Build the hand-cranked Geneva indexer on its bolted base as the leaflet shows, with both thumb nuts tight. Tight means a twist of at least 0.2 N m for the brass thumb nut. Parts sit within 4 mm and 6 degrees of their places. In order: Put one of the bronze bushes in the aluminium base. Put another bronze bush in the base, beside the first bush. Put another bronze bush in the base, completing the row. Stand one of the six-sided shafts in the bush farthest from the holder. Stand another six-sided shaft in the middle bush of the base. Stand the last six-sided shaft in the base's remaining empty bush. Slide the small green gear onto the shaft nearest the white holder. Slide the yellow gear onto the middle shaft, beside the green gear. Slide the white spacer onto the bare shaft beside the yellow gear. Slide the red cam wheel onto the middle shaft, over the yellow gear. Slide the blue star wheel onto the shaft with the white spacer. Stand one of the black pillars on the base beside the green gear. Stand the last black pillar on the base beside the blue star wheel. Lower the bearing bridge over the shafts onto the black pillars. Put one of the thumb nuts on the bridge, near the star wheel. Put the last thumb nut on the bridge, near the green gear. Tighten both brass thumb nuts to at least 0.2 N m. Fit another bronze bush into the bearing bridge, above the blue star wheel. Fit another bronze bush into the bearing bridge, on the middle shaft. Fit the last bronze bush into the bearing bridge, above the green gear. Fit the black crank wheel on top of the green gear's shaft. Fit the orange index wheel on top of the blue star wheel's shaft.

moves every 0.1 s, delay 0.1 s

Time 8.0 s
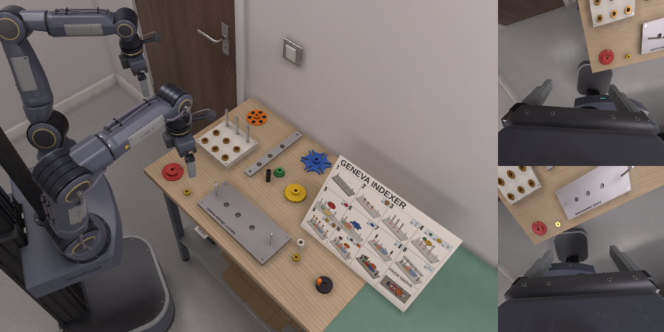C552 R458738437500600500542500409110e407677378 L413740521500600500542500409110e335676511

B514463518
B517455521
B520447525
B523442528
B524438531
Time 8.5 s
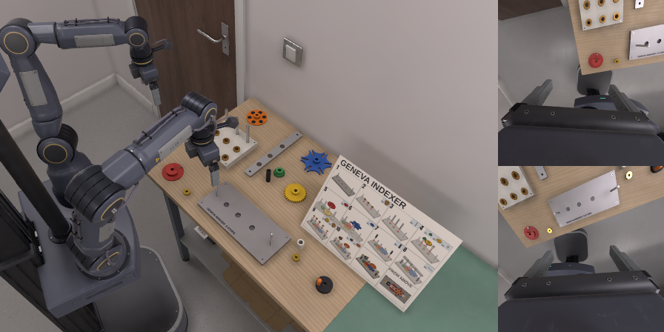C552 R475738429500600500549500413110e426677367 L424740509500600500549500413110e346676496

B526435533
B526434533
B527433533
B527433534
B526435533
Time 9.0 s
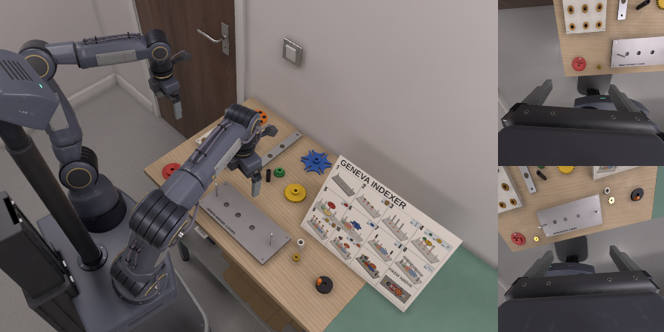C552 R501738420500600500559500419110e459677353 L441740493500600500559500419110e365676471

B523440529
B521444527
B519450525
B516458521
B513465517
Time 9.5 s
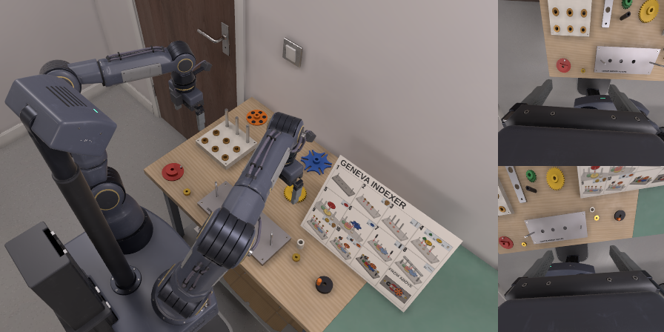C552 R525738414500600500567500425110e491677343 L458740481500600500567500425110e384676451

B509475512
B506484508
hold
hold
hold
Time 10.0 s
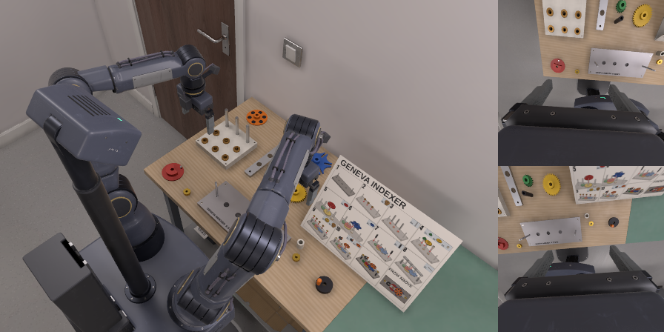C552 R533738413500600500569500428110e503677340 L463740478500600500569500428110e393676444

hold
hold
R510508500 L504515505500502500460
R520516501 L507531511500504500460
R527521502 L510542516500506500460
